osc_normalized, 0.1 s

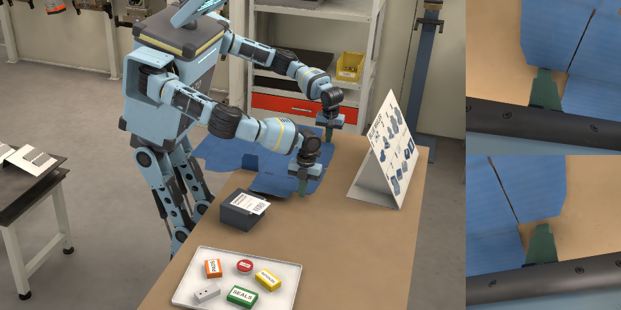R 589 -212 13, -1 -10 -99, 100 0 -1, 0. L 584 217 13, 0 10 -100, -100 -2 0, 0. Base. Camera 961 -1819 1148, -32 80 -51, 93 37 0

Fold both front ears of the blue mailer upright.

[-0.001, 0.023, -0.001, 0.000, 0.000, 0.000, 0.99, 0.001, -0.020, -0.003, 0.000, 0.000, 0.000, 1.00, 0.000, 0.000, 0.000]
